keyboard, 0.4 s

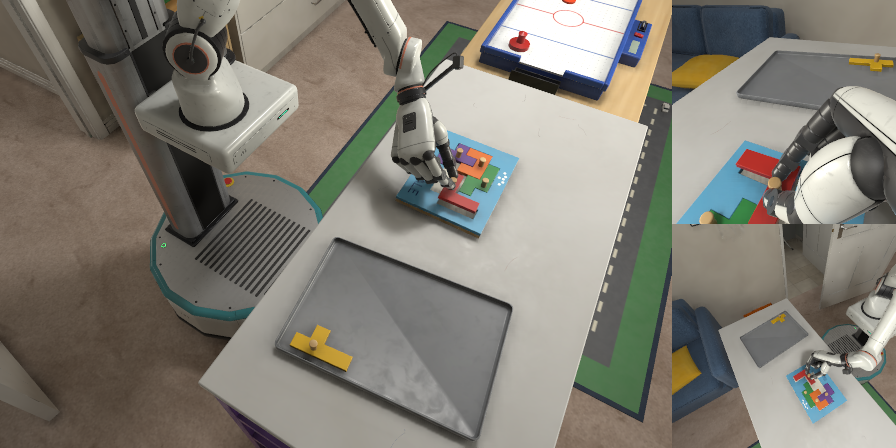R 259 786 685, 58 78 -24, -37 -1 -93, 3, tips 21 47 176, 23 79 178, 9 64 89, -15 60 80, -31 59 73. Base. Camera 856, 0 82 58, 100 0 0

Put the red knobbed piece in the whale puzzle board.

> f7 i1 e1 x3 thumb 1 1 1 ring 0 1 -1
